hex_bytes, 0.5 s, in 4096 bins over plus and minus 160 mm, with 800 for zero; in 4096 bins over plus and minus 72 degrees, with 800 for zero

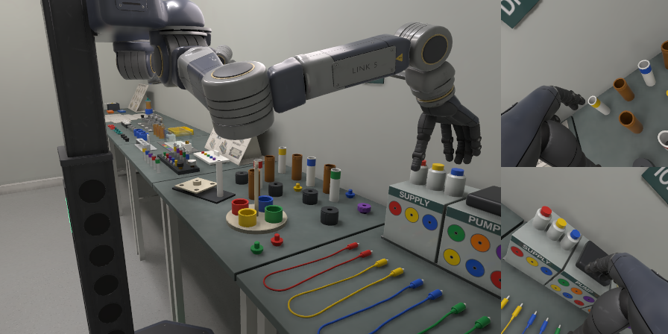R 356 182 639, 0 100 0, 86 0 50, 96, tips 15 -12 123, 21 106 124, 4 106 125, -13 107 122, -28 104 102. L 2 182 1345, 0 100 0, -86 0 -50, 96, tips 15 12 123, 23 -106 124, 6 -106 125, -10 -39 70, -22 -39 63. Base. Camera 1245, 0 29 96, 100 1 0

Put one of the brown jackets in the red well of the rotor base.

800800800800800800000800800800800800800800800800800800800800800800ABC987A767FE7FF77A34B80175981180E8CC8097FF8AD8008057F57C07F97ED7DD800800800
